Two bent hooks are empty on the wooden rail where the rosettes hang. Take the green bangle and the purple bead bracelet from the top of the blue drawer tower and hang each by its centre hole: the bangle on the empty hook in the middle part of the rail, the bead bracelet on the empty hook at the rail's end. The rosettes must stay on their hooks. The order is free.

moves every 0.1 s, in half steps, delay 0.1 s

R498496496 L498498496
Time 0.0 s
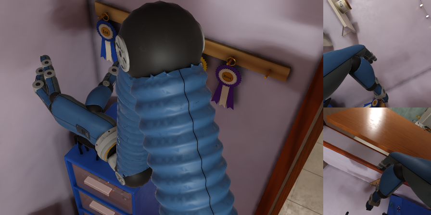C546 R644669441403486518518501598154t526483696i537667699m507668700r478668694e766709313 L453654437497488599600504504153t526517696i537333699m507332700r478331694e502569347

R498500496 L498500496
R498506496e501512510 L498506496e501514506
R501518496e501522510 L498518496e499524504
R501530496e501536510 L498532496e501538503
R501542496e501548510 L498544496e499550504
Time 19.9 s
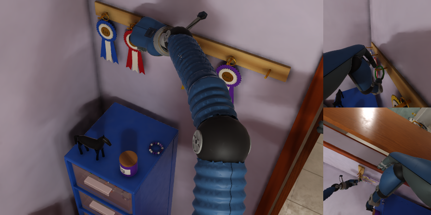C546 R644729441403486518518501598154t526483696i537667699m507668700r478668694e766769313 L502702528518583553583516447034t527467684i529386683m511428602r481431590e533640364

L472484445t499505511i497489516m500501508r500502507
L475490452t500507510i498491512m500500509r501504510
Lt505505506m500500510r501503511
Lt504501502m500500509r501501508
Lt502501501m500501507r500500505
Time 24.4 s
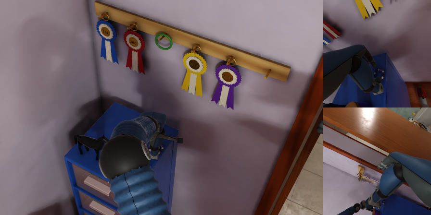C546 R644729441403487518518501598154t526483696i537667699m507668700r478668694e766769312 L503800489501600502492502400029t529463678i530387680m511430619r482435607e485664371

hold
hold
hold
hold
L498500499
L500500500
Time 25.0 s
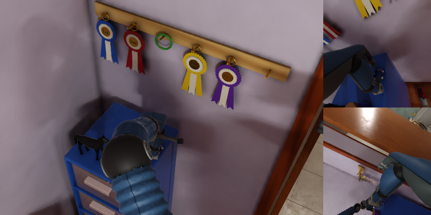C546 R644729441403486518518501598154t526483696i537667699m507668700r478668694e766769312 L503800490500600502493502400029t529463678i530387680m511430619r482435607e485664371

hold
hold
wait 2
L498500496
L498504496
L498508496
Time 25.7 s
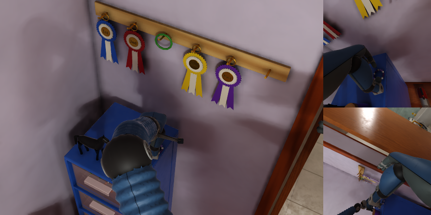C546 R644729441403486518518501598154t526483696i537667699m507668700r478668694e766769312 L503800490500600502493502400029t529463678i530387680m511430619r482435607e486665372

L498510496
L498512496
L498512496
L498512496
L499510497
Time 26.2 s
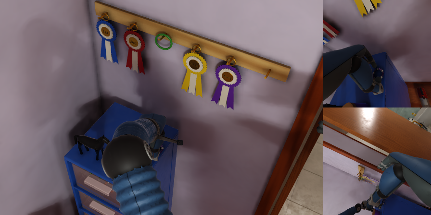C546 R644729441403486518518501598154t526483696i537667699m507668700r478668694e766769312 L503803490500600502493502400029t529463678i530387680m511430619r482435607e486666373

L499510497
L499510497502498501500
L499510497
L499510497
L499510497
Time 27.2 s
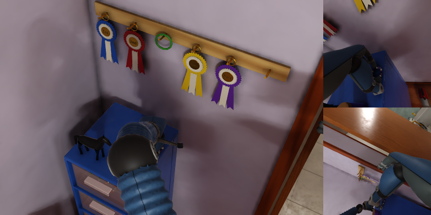C546 R644729441403486518518501598154t526483696i537667699m507668700r478668694e766769313 L502806490500600503494503400030t529464678i530386680m511430619r482435607e488668374

hold
Lt501498500
Lt500497499i500502499r500500499
Lt500495499i500504499m500500496r500500496
Lm500501495r500500495
L501498496m500501495r500500495
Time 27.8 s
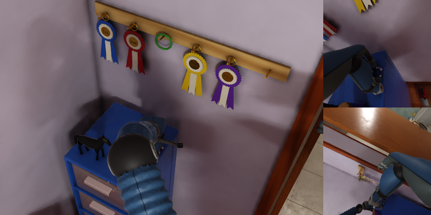C546 R644729441403486518518501598154t526483696i537667699m507668700r478668694e766769312 L502806490500600503493503400027t529462678i530387680m511430618r482435605e489667374

Lm500500495r500500495
Lm500500495r500499496
Lm500500496r500499496
Lm500499497r500498497
hold
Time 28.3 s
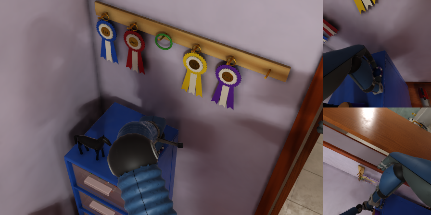C546 R644729441403486518518501598154t526483696i537667699m507668700r478668694e766769312 L502806490500600503494503400026t529462678i530387680m511431610r482434597e489667374

hold
L499496497
L499492497
L499484497
L498474496
L498464496t501497499i501504499m500500498r500500499
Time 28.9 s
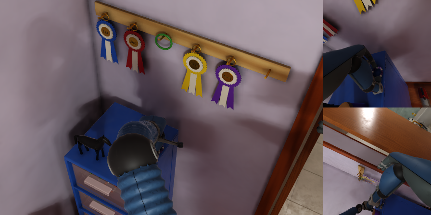C546 R644729441403486518518501598154t526483696i537667699m507668700r478668694e766769312 L503805490500600503493503400027t529462678i530387680m511430608r482433595e489667374

L499460494t501496498i501505498m500499496r500499497
L501470496
L499482497m500499496r500499497
hold
hold
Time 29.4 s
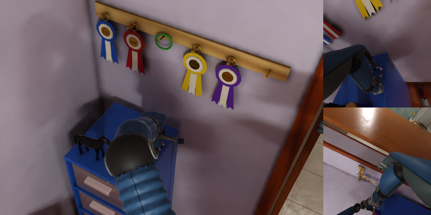C546 R644729441403486518518501598154t526483696i537667699m507668700r478668694e766769312 L503800490500600503493503400028t529462677i530388680m511428603r482432592e488663372

L499496497
Lm500500499r500499499
hold
hold
L502496497
hold
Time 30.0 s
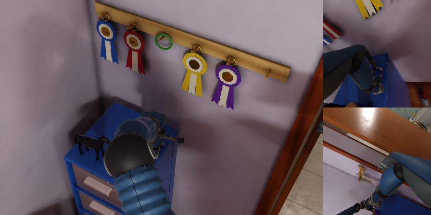C546 R644729441403486518518501598154t526483696i537667699m507668700r478668694e766769312 L503799490500600503493503400028t529462677i530388680m511428601r482431590e487664372

hold
L503472495501500498500
L507448493504500498500
L516418487508500496500
L531402480513498492500
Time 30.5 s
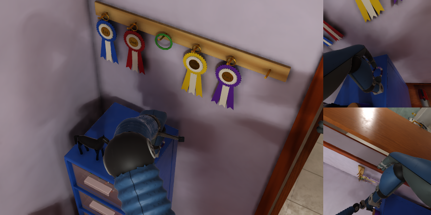C546 R644729441403486518518501598154t526483696i537667699m507668700r478668694e766769312 L503795490501600504494504400028t529462677i530388680m511428601r482431590e487662370

L546394471520496485500
L557392466526496479500
L563396460532494474500
L567404458533494472500
L568412457535494470500
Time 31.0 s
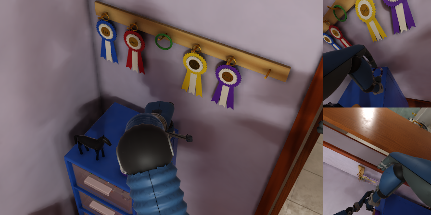C546 R644729441403486518518501598154t526483696i537667699m507668700r478668694e766769312 L514774486512597522498523403028t529462677i530388680m511428601r482431590e496644361

L571416459535494470500e551456474
L572420457535494470500e543466479
L575422457535494470500
L578424456536494469500
L580426457536494469500
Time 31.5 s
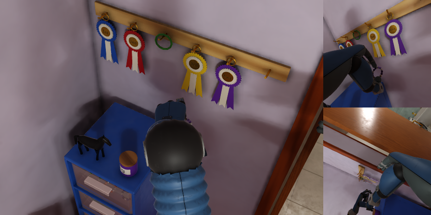C546 R644729441403486518518501598154t526483696i537667699m507668700r478668694e766769313 L529756479528583548510547412028t529462677i530388680m511428601r482431590e509632354

L581428458537496470500
L581428458537496470500
L585428461537496470500
L583430462538496468500
L584430465538496468500
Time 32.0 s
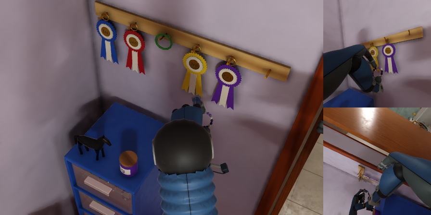C546 R644729441403486518518501598154t526483696i537667699m507668700r478668694e766769313 L546741472538561569525565429028t529462677i530388680m511428601r482431590e513631353

L583428467540496469500
L583426469540496469500e521544548
L582424471540496469500
L584420475540496469500
L586416480536498471500
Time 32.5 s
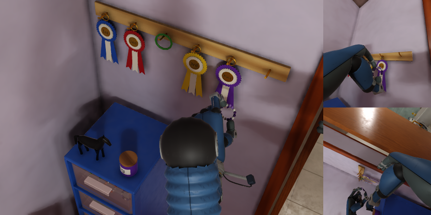C546 R644729441403486518518501598154t526483696i537667699m507668700r478668694e766769313 L563724467544532584542575449028t529462677i530388680m511428601r482431590e517636359

L583414488530498477500
L574414494523500484500
L562418501515500488500
L549424506
L535436512
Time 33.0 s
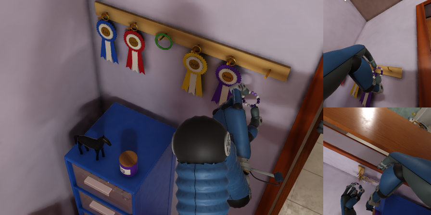C546 R644729441403486518518501598154t526483696i537667699m507668700r478668694e766770313 L578707466544512589553576464028t529462677i530388680m511428601r482431590e522638362

L524448514
L513464509
L505480503
hold
hold
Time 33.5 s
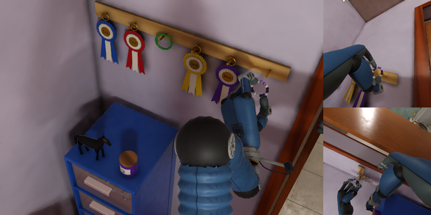C546 R644729441403486518518501598154t526483696i537667699m507668700r478668694e765770313 L583699469545510589554576464028t529462677i530388680m511428601r482431590e523635359

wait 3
L498500496
L495500497
hold
hold
L498496496
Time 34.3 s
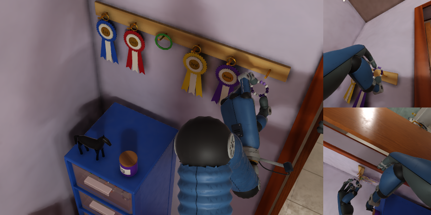C546 R644729441403486518518501598154t526483696i537667699m507668700r478668694e765770313 L582699469545510589554576464028t529462677i530388680m511428601r482431590e523635359

hold
hold
L508490513
L519486529
L530482549
L534484557
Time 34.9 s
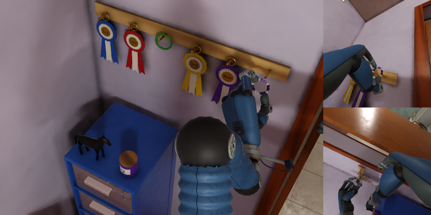C546 R644729441403486518518501598154t526483696i537667699m507668700r478668694e765770313 L584698472545510589554576464028t529462677i530388680m511428601r482431590e524635360

L532490556
L529496551499500502500
L524508540
L516516530
L509522518
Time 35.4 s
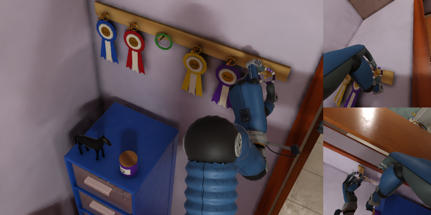C546 R644729441403486518518501598154t526483696i537667699m507668700r478668694e765770313 L591698483545511588553576464028t529462677i530388680m511428601r482431590e528639363

L504524508
L501516503
hold
hold
hold
